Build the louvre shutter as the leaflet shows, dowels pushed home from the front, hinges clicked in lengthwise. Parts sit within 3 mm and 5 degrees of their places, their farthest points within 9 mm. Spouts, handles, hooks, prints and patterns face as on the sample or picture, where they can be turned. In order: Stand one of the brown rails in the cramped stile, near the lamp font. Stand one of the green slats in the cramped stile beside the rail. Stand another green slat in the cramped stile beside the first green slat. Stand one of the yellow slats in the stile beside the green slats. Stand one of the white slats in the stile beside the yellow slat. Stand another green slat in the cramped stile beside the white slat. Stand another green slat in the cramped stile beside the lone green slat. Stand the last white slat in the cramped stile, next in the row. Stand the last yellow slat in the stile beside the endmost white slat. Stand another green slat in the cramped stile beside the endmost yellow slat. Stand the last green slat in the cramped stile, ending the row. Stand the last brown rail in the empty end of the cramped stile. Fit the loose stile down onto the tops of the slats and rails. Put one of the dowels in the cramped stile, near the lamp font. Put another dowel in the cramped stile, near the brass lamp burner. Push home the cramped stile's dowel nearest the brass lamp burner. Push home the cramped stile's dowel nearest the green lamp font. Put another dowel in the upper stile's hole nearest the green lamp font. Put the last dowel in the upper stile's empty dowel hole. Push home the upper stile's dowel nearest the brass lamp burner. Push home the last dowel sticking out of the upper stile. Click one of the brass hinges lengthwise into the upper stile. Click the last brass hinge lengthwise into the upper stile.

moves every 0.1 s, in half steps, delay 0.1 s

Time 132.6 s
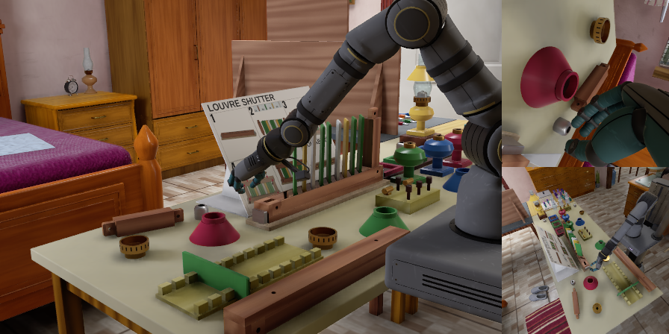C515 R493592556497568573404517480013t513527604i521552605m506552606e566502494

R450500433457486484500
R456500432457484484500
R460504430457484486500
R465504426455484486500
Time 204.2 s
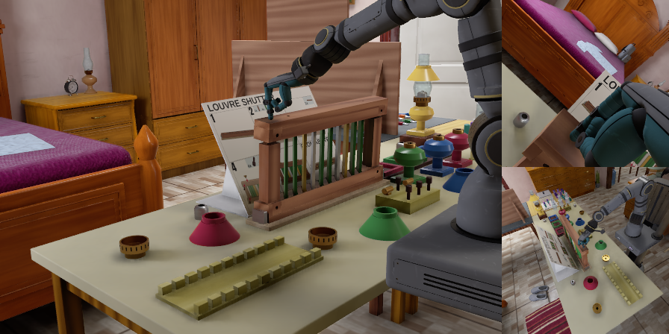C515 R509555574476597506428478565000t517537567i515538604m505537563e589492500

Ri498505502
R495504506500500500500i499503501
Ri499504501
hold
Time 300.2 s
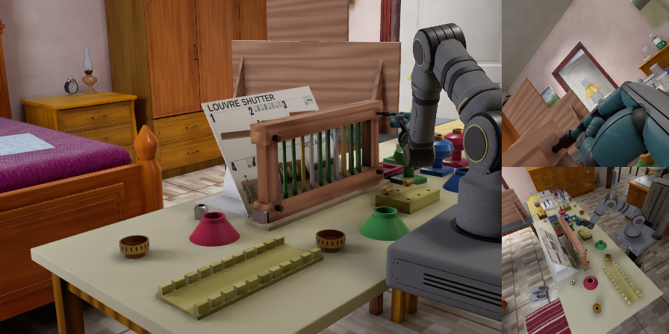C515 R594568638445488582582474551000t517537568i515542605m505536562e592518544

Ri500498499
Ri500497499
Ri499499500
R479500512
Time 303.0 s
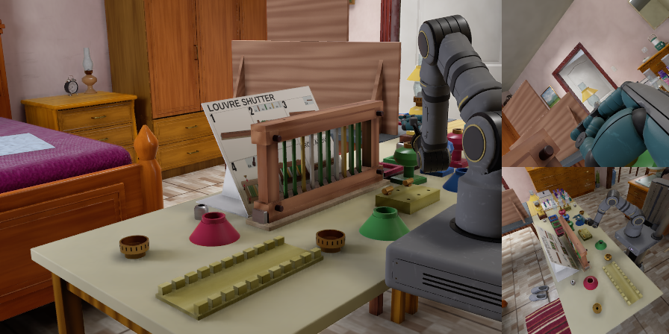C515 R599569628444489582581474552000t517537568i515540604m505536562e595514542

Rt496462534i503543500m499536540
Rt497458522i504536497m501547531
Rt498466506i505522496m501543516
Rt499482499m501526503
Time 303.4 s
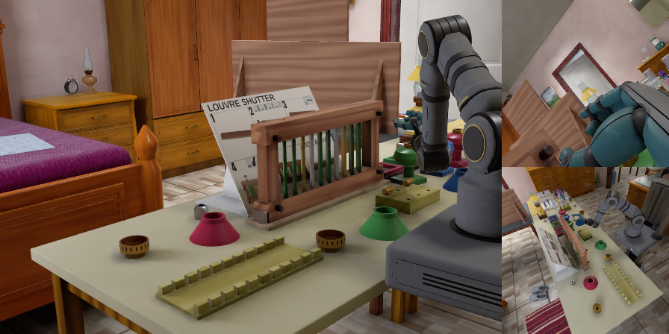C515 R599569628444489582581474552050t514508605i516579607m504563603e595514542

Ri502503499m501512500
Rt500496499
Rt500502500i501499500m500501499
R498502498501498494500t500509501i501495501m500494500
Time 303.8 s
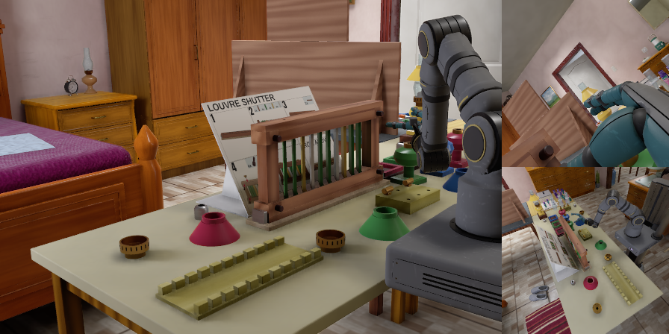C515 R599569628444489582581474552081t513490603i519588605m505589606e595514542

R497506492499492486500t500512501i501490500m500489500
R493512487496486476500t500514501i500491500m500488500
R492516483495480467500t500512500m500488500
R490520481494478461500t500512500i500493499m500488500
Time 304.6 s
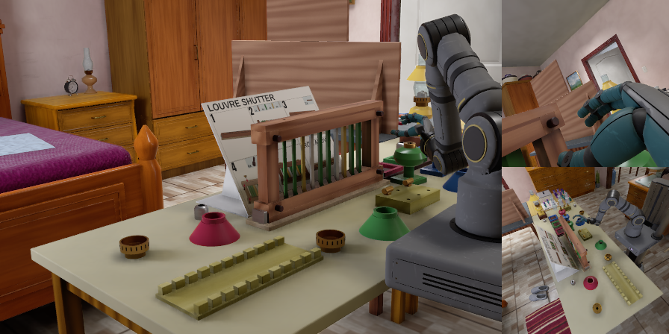C515 R596574623431511571560455566040t513515605i520568606m505566605e594515542

R488520479496476459500t500503500i500494500m500495500
R488520479496476457500t500500499i500498500m500499500
R488520479496476457500t500506499i500498499m500496499
R488520479494478457500t500502500m500498500
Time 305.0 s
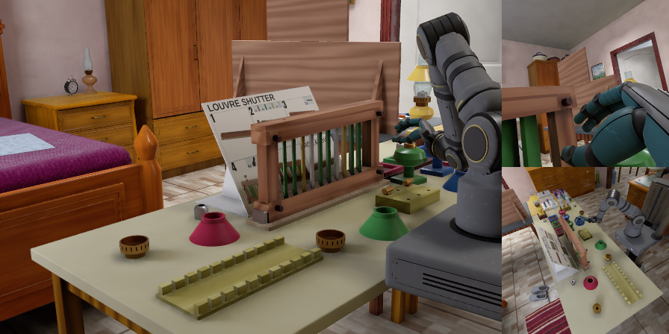C515 R594578619427531560537445575026t513520605i520559606m505559606e593514541

R488520481494478459500t500504499i500496499m500497499
R488520481494478459500t500508498i499494499m500496499e481494490
R486520481494476459500t500499500i500500501m500501500
R486520481494476457500
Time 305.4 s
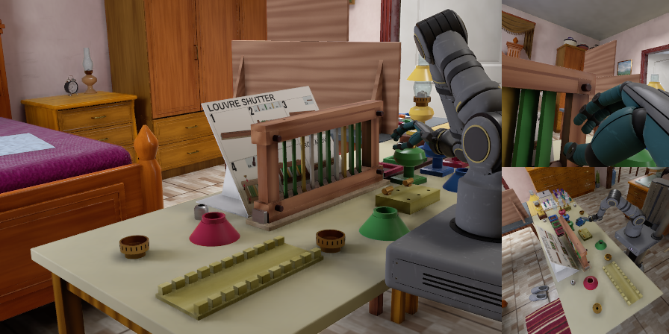C515 R592582615430551549513441580018t513524604i520555605m505556605e591513539

R486518479494476457500
R486518479494476457500i500501500
R484520478494476459500
R484522480494476459500
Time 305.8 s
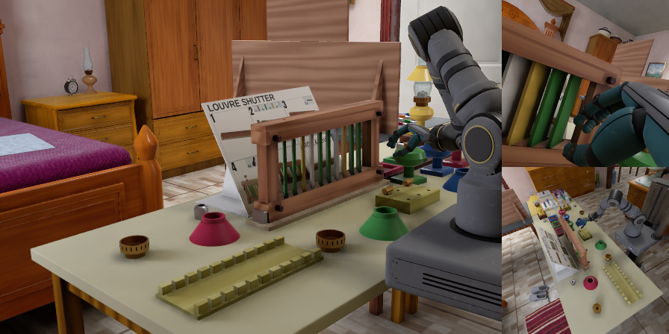C515 R590586611439570537486444582022t513522604i520557606m505557605e588511537

R484522480494476459500
R484520480494476457500
R484520478496476457500
R484522478496478459500
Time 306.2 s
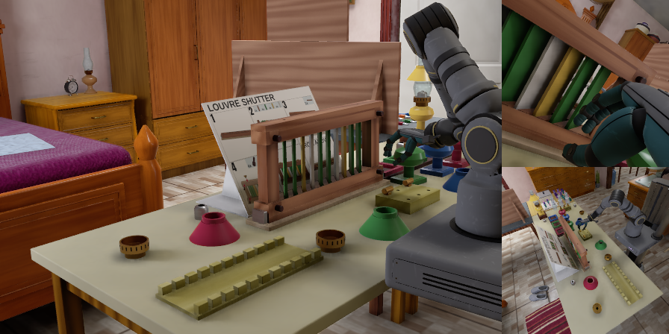C515 R588591607453584527462454580023t513522604i520557605m505557605e585509534

R484522478494478459500e470496477
R484524480494478459500
R484528482494478461500
R487534485497484470500
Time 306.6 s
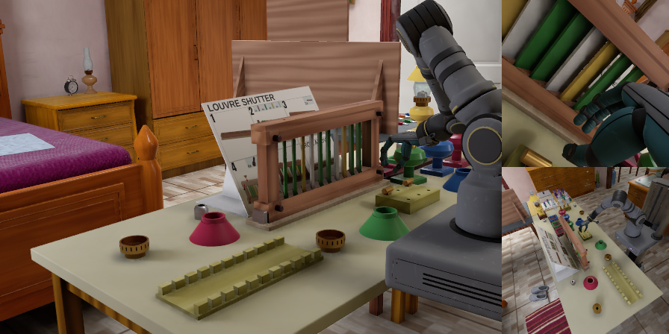C515 R586595603473594519442468575023t513522604i520557605m505557605e580508530

R491540491498490482500
R496534496
R498522498498498496500
hold
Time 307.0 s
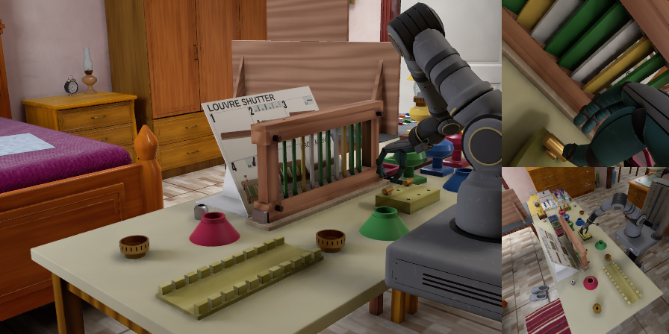C515 R584601601485598515432478570023t513522604i520557605m505557605e577510530

hold
hold
R500500502
R500504502
R500512502
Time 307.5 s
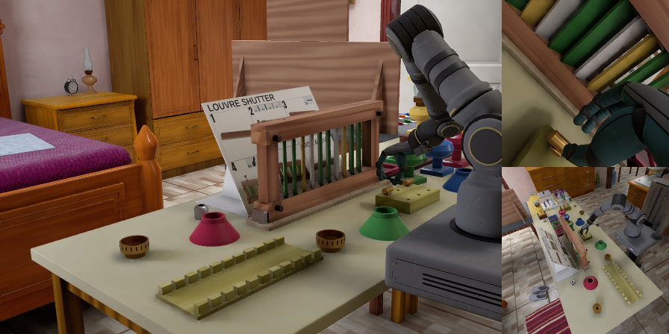C515 R584602601486598515432479570023t513522604i520557605m505557605e576511530

R500520502500500502500
R500526502
R500526502
R500524500
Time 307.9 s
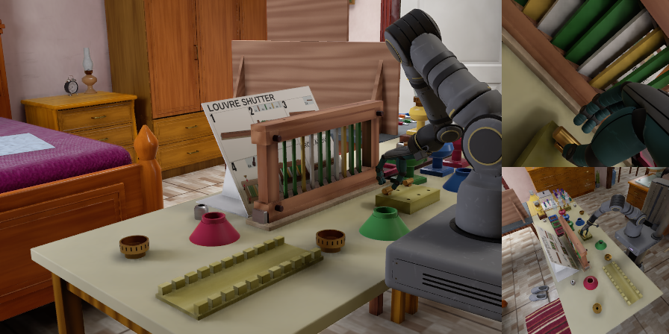C515 R584606601485598515432479570023t513522604i520557605m505557605e576512532

hold
R500508500
hold
Rt500502500i500497500m500498500
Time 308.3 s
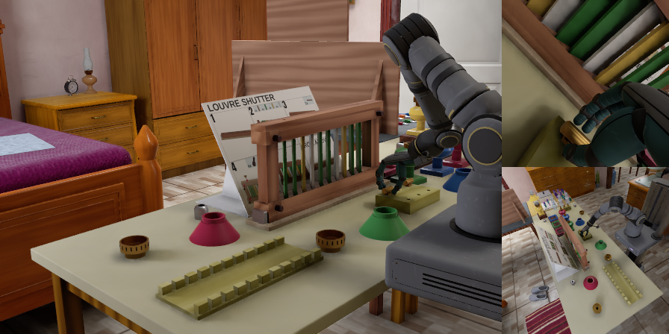C515 R584608601485598515432479570023t513522604i520557605m505557605e576514534

Rt500504500i500495500m500495500
Rt500504500i500495500
Rt500504500i500494500m500495500
Rt500503500i500494500m500495500
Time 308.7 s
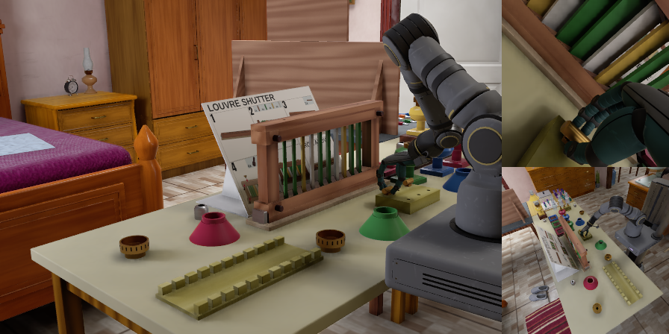C515 R584608601485598515432479570015t513525604i520552606m505553605e576514534

Rt500503500i500494500m500495500
Rt500499500i500499499m500497500
Rt500505499i499496499m500498499
Rt501510497i499495498m500497498
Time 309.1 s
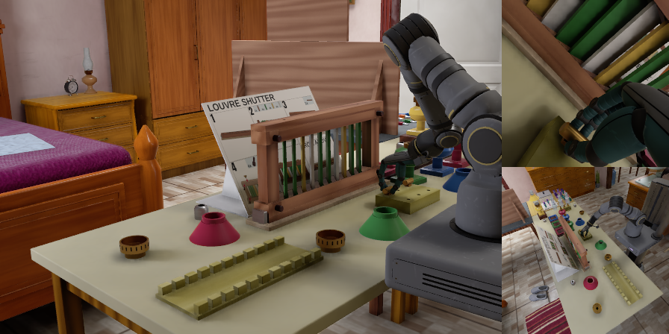C515 R584608601485598515432479570012t513525605i520550606m505550606e576514534

Rt501515495i499493497m499495497
Rt501513496i499493497
Rt501513496i499491497m499493497
hold
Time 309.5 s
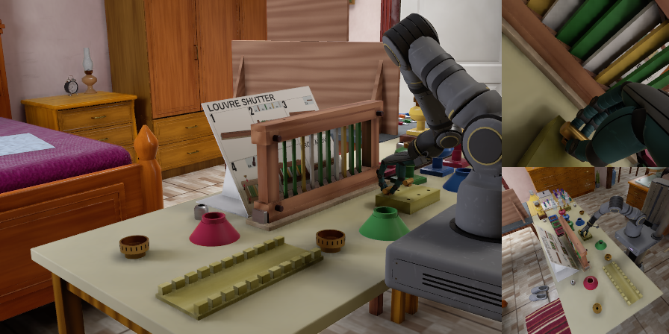C515 R584609601485598515432479570010t513527604i520549605m505550605e576514534

hold
R500480502i498492497
R498456504
R495422510e506460462
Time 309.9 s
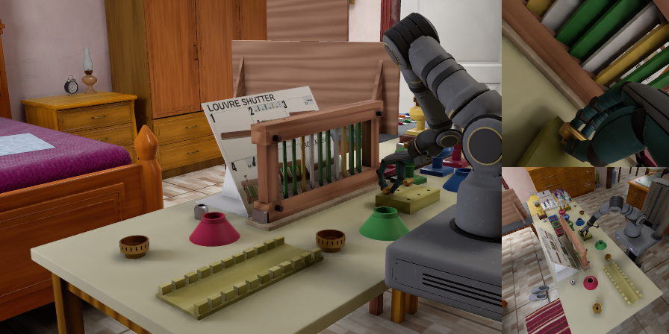C515 R584607601485598515432479570010t513527604i521548606m505550605e576514534

R492400517
R489384529
R487378537500500498500
R486376543498500498500
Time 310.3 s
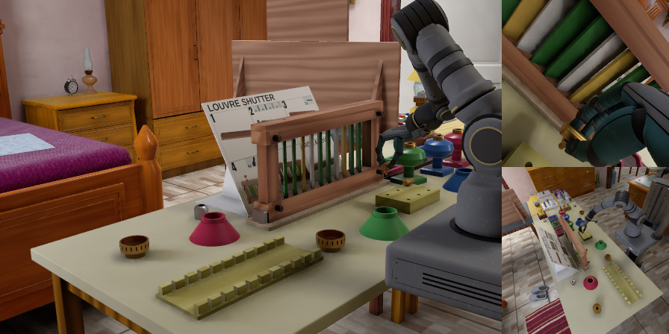C515 R583590605485598515432479570010t513527604i521548605m505550605e577507526

R484376545e506482474
R483378551
R481380554
R478384560498500498500
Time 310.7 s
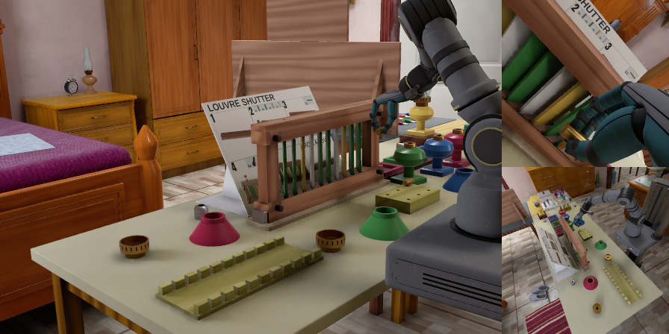C515 R580569612486598514432480570010t513527604i521548605m505550605e579503521

R478390568
R472402580
R470420590498500500500
R467450593
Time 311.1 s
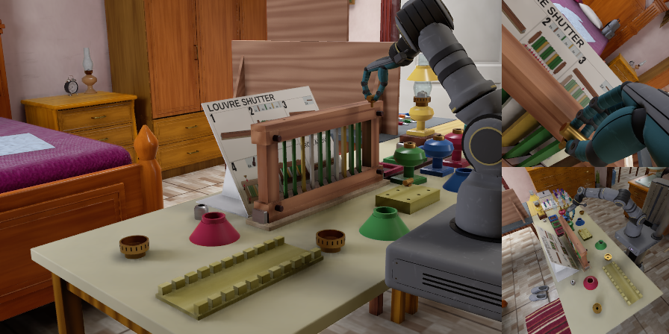C515 R576550625487598513431482571010t513527604i521548605m505550605e580505526

R468482589498500498500t502514496m500494498
R476512568
R482526543
R492520519
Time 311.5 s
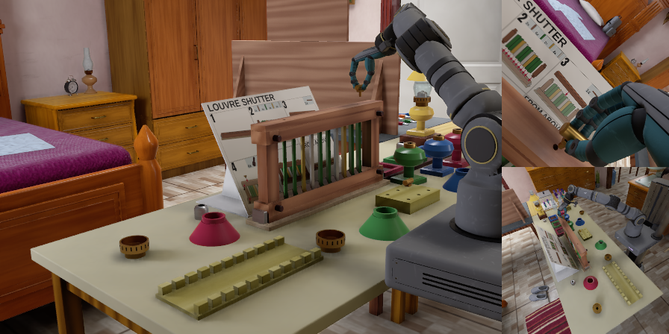C515 R572547639489599511431485571010t513527604i521548605m505550605e584517540

R495510508
hold
hold
hold
R500502500500502500500
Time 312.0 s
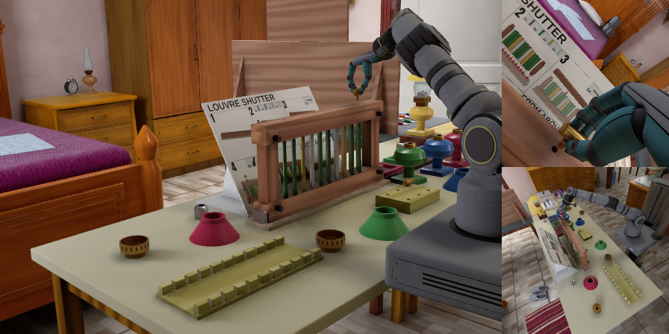C515 R571550640488599511431484571010t513527604i521548605m505550605e584519542

R500506500498506498500
R500510500498508498500
R500512500498508498500
R500514500
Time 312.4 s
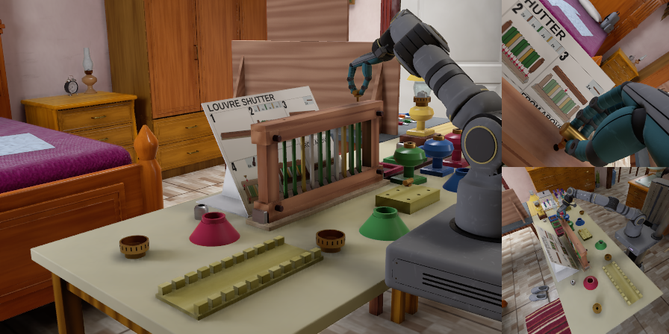C515 R571551640490599511433485573010t513527604i521548605m505550605e583519542

R500514500t503514495m500494497
R500518500
R500520500
R500514500
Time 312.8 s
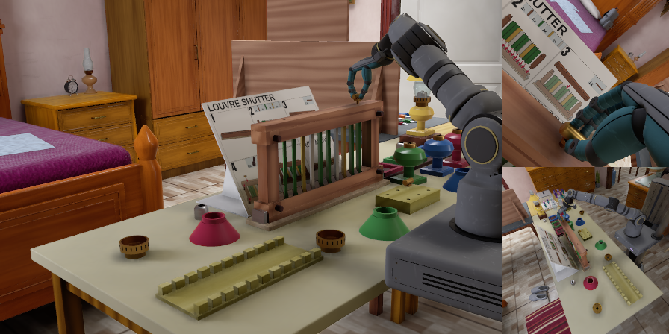C515 R571554640490599511434485574010t513527604i521549605m506549605e582519541

R500508500
hold
hold
Rt501511497i498494498m500496498
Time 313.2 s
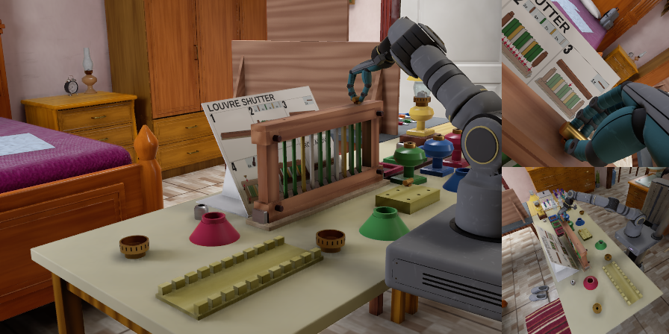C515 R571555640490599511434485574011t513526604i520549606m506550605e582519541

Rt500504499i499498499m500499499
Rt500499500i500501500m500501500
Rt500499500i501501500m500501500
Rt500498500i500502500m500502500
Rt500498500i500502500m500503500
Rt500497500i500503500
Rm500503500
R500498500t500501500i500504500
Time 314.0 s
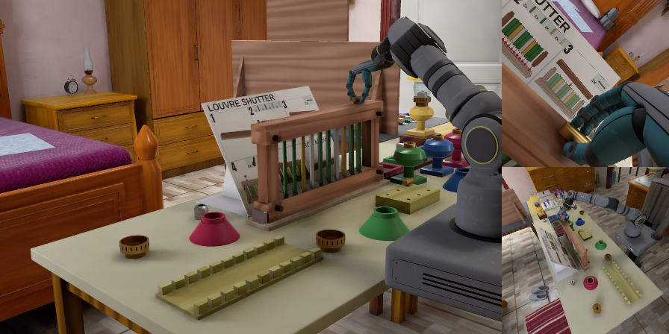C515 R571555640490599511434485574017t513523604i521552606m506553605e582519541

Rt500501500
R500494500i499502500
R500482496506492505500
R503470494509486509500
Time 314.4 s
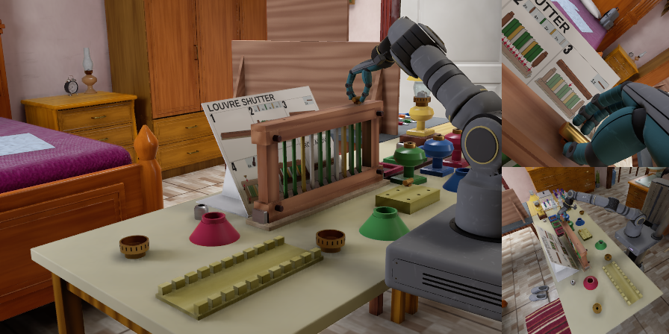C515 R571555640490599511434485574019t513523604i520555606m506555605e582519541

R503472494509486509500
hold
hold
Rt499503500i500496500m499498500
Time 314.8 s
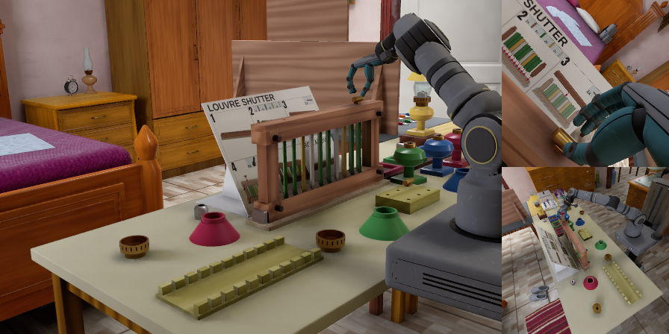C515 R571551640485598515430479569019t513523604i520555606m506555605e584517541

R500500500t499505500i500494500m499496500
Ri500494500m500496500
Rt500505500i500494499m500496500
R500500500t500504500i500494500m500496500
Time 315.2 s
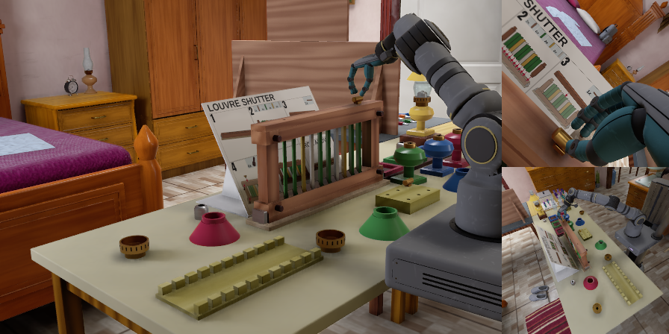C515 R571551640485598515430479568012t512527604i520551606m505552605e584517541

Rt500504500i500494500m500496500
Rt500504500i500495500m500495500
Rt500505500i500496499m500495500
Rt500505500m500495500
